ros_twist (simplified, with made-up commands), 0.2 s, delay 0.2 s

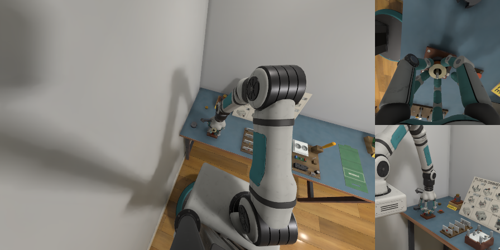R 478 237 893, -2 3 -100, 86 -52 -3, 44, tips 0 -27 146, 25 -8 148, 24 33 147, -14 19 146, -24 -8 147. Base. Camera 2 217 1738, 44 21 -87, 43 -90 0

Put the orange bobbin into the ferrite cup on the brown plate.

twist: {linear: {x: 0.000, y: 0.000, z: 0.000}, angular: {x: 0.00, y: 0.00, z: 0.00}}
gripper: {position: 0.050}
thumb: {thumb_x: 0.000, thumb_y: -0.065, thumb_z: 0.005}
index: {index_x: 0.079, index_y: -0.038, index_z: 0.023}
middle: {middle_x: 0.000, middle_y: 0.000, middle_z: 0.000}
ring: {ring_x: -0.042, ring_y: 0.046, ring_z: 0.010}
little: {little_x: -0.031, little_y: -0.015, little_z: -0.001}
cmd_vel: {linear: {x: 0.000, y: 0.000}, angular: {z: 0.00}}
